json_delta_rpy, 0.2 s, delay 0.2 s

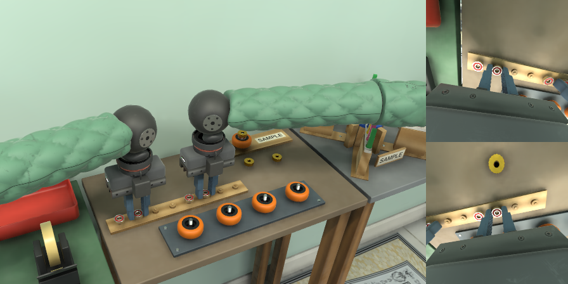R 635 285 27, 0 0 -100, 37 -93 0, 21. L 574 433 27, -1 0 -100, 38 -93 -1, 21. Camera -78 365 667, 81 -10 -57, -9 -99 6

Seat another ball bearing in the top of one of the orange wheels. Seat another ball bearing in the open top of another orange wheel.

{"right": {"position": {"x": -0.6, "y": -26.5, "z": 20.9}, "grip": 0.08}, "left": {"position": {"x": -2.2, "y": -24.0, "z": 20.1}, "grip": 0.08}}
